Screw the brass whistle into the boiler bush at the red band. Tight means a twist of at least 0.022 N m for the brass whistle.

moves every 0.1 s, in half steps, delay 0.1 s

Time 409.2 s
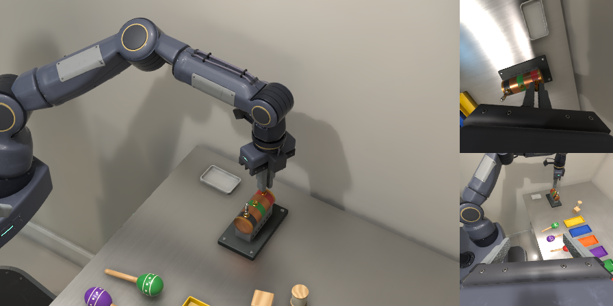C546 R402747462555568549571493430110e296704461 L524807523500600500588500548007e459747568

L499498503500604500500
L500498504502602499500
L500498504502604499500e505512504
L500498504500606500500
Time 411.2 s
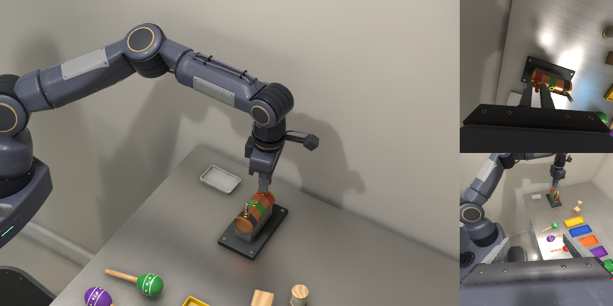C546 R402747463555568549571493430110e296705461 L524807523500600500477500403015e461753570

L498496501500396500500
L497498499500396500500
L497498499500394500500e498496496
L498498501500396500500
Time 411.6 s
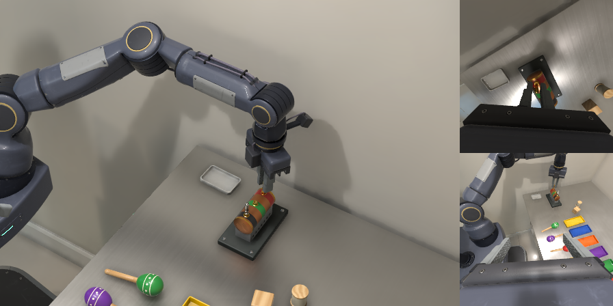C546 R402747463555568549571493430110e296704461 L524807523500600500552500415015e461751569

L498498501500396500500
L497496499500396500500
L497498499500394500500e499496494
L498498501500394500500
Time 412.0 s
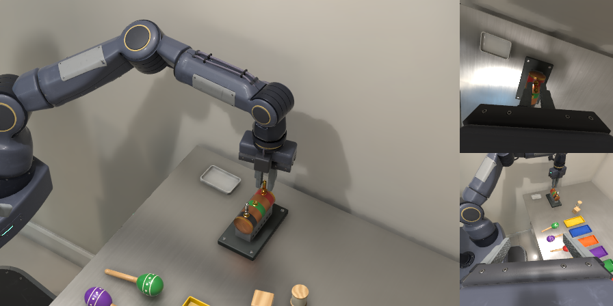C546 R403747463555568549571493430110e296704461 L524807523500600500597500477015e460749568

L496498502500394500500
L496496500500394500500
L497498499500396500500e499496494
L498498501500398500500
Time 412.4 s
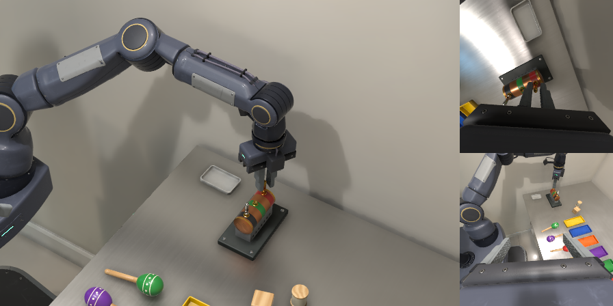C546 R403747463555568549571493430110e296705461 L524807523500600500585500553015e459747567

L498498501500396500500
L497498499500396500500
L497498499500394500500e499496494
L498498501500396500500
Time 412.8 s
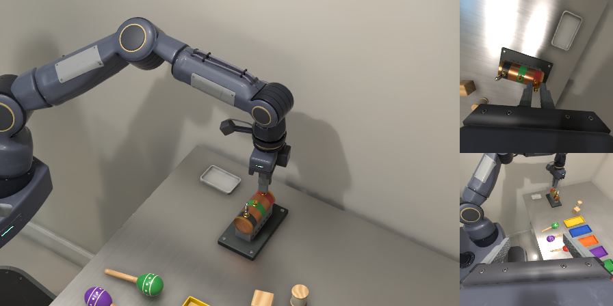C546 R403747463555568549571493430110e296705461 L524807523500600500523500597015e458745566

L498498501500396500500
L498496501500394500500
L497498499500394500500
L496498502500396500500e497494495
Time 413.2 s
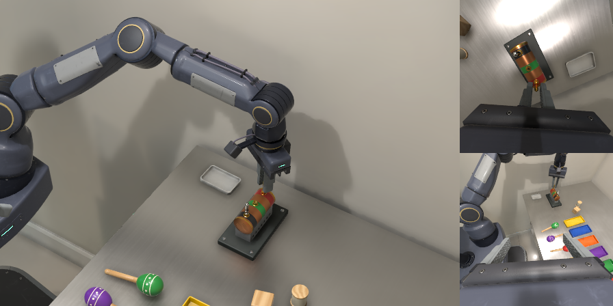C546 R403747463555568549571493430110e296704461 L524807523500600500447500585015e458743564

L496498502500394500500
L498498501499396498500
L497498499499396498500
L497496499500394500500e498496492
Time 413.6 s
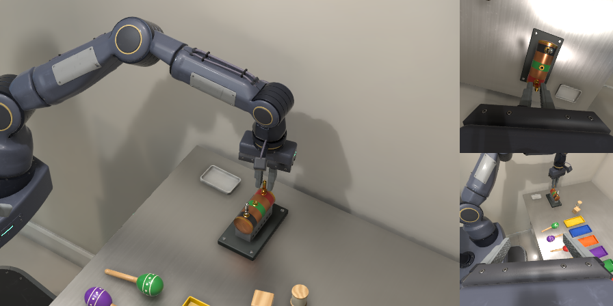C546 R403747463555568549571493430110e296704461 L524807523500600500403500523015e457741563

L497498499500420500500
L498500501500462500500
hold
hold
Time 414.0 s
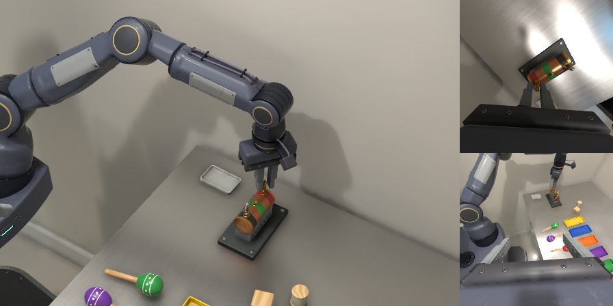C546 R403747462555568549571493430110e296704461 L524807523500600500406500467015e456740562

hold
hold
L497498499
hold
hold
hold
L497498499500500500485
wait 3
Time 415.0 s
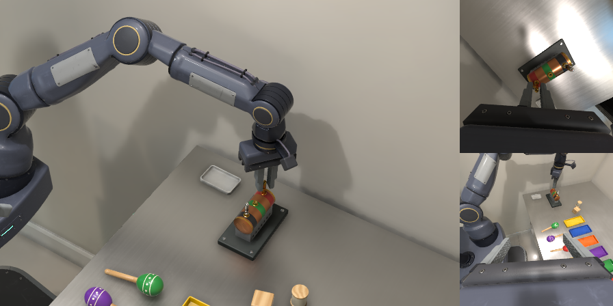C546 R402747463555568549571493430110e296704461 L524807523500600500406500467015e456740561

hold
hold
L498496501500522500500
L498496501500564500500
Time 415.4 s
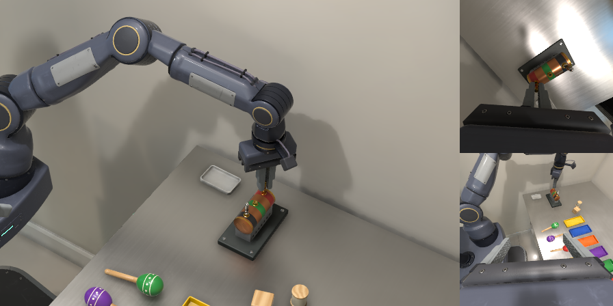C546 R402747462555568549571493430110e296704461 L524807523500600500406500467007e456740561

L498496501500594500500
L498498501500604500500
L498498501500606500500e506514511
L498496501500604500500
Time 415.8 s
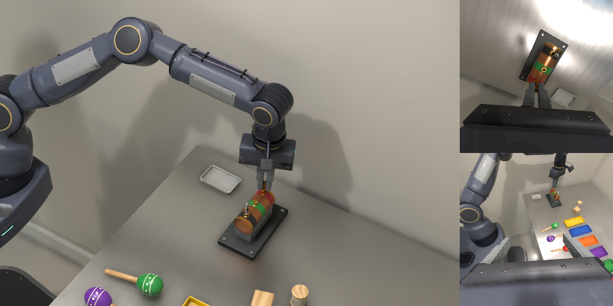C546 R402747462555568549571493430110e296704461 L524807523500600500404500527007e457741562

L498496501500606500500
L498498501499604498500
L498498501499604498500
L498496501500606500500e506514508
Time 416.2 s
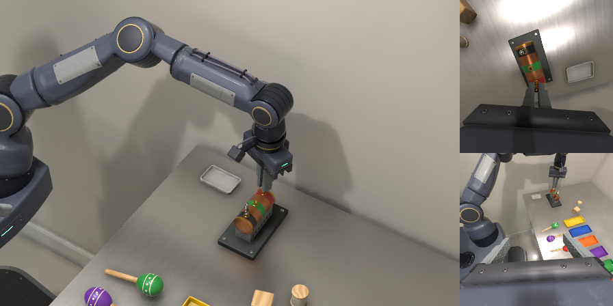C546 R402747462555568549571493430110e296705461 L524807523500600500451500587007e457743564

L498496501500606500500
L498498501500606500500
L498498501500606500500
L498496501500606500500e506514506
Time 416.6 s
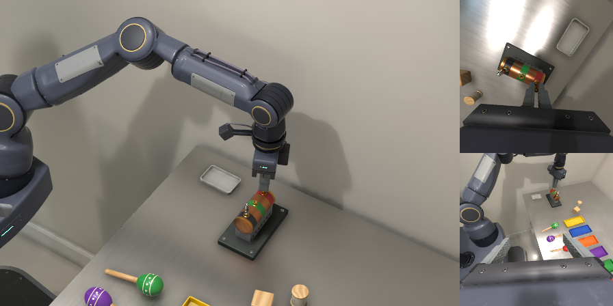C546 R402747463555568549571493430110e296704461 L524807523500600500526500596007e459745566

L498496501499604498500
L498498501499606498500
L498498501500606500500
L498496501500604500500
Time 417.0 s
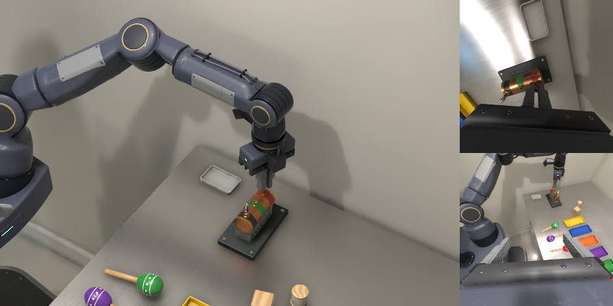C546 R403747463555568549571493430110e296705461 L524807523500600500588500548007e459747568

L498496501500604500500e506516506
L498498501500606500500
L498498501500606500500
L498496501499606498500
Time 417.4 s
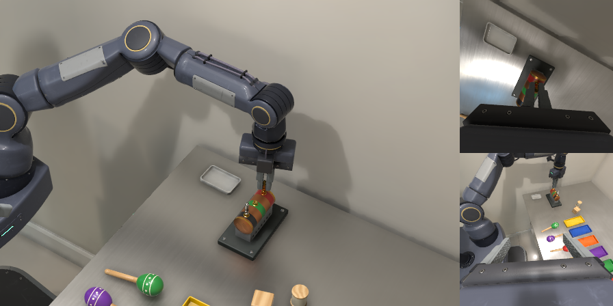C546 R403747463555568549571493430110e296704461 L524807523500600500596500473007e460750569

L498498501500602500500
L498498501500606500500e505512502
L498498501500606500500
L498496501500604500500
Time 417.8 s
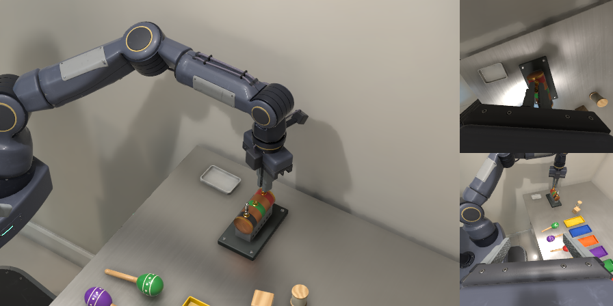C546 R402747462555568549571493430110e296704461 L524807523500600500549500413007e461751569

L497498499500604500500
L496498500500606500500e505514504
L496498502500582500500
L496498502500540500500
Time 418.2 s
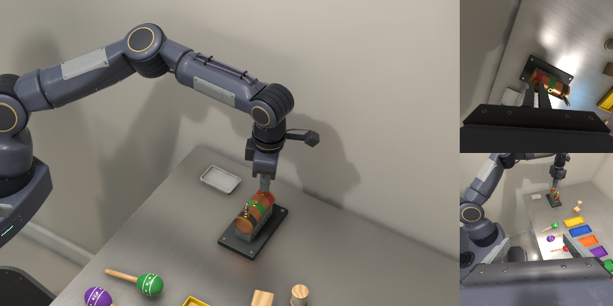C546 R402747462555568549571493430110e296704461 L524807523500600500473500404007e462753570

hold
L498498501500502500500
hold
hold
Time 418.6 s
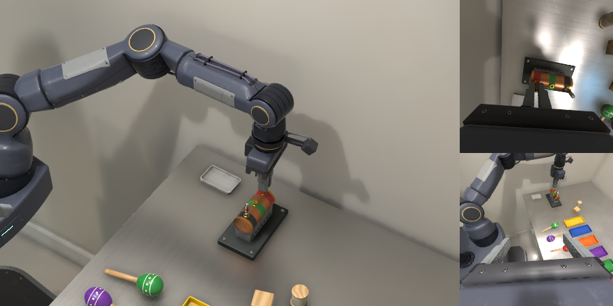C546 R402747462555568549571493430110e296704461 L524807523500600500456500410007e462754570

L498498501500498500513
hold
hold
hold
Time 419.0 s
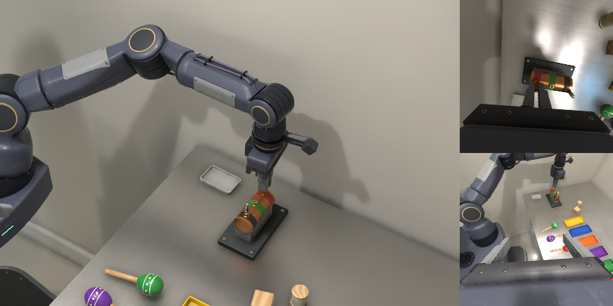C546 R402747462555568549571493430110e296704461 L524807523500600500456500410007e462754570

hold
hold
L497486499500498500500
L496464500500492500500
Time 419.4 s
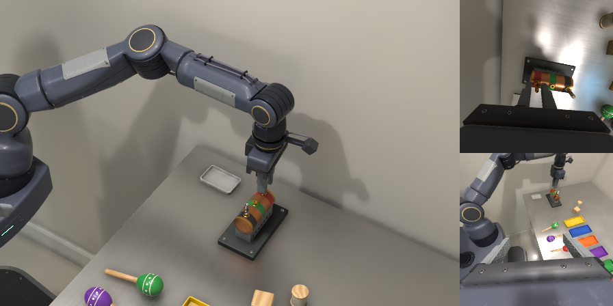C546 R403747463555568549571493430110e296704461 L524807523500600500456500410020e462754570

L496436500499482498521
L498414501500472500500
L497408499500466500540
L497422499500464500539
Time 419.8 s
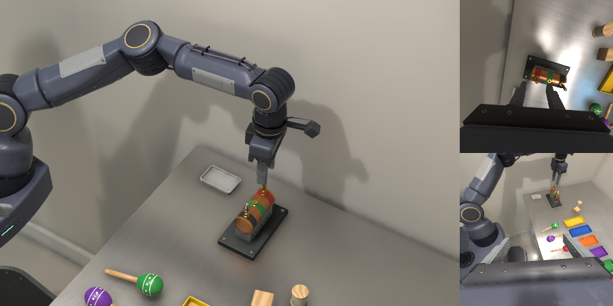C546 R402747463555568549571493430110e296704461 L524795523500600500468500405041e460749567

L496444502502466499500
L498468501502474499500
L497484499500484500500
hold
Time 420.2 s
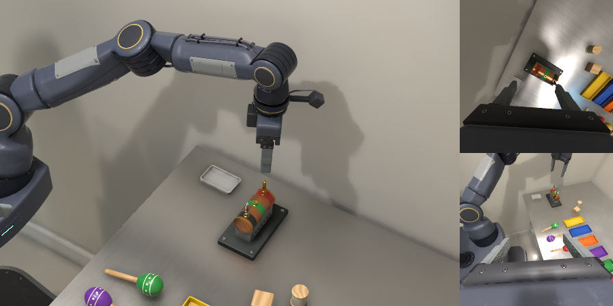C546 R402747462555568549571493430110e296704461 L524783523500600500492500400080e459744561

hold
hold
hold
hold
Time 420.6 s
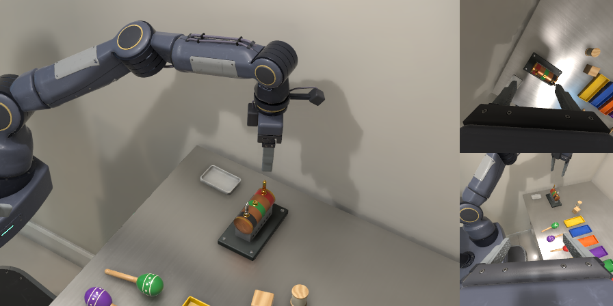C546 R403747463555568549571493430110e296704461 L524782523500600500495500400080e459744561

hold
hold
hold
hold
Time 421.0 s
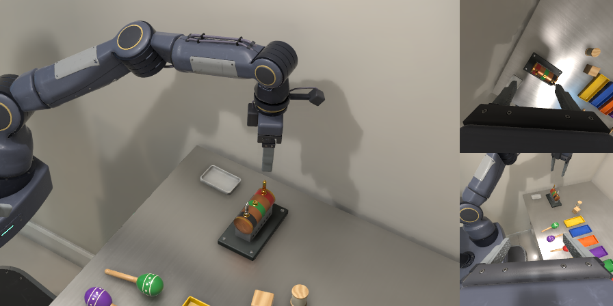C546 R402747463555568549571493430110e296704461 L524782523500600500494500400080e459744561

hold
hold
hold
hold
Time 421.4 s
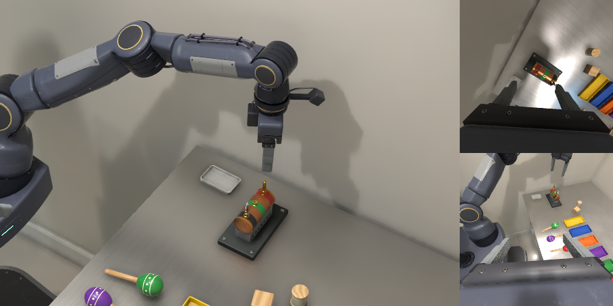C546 R402747463555568549571493430110e296704461 L524782523500600500494500400080e459744561

done
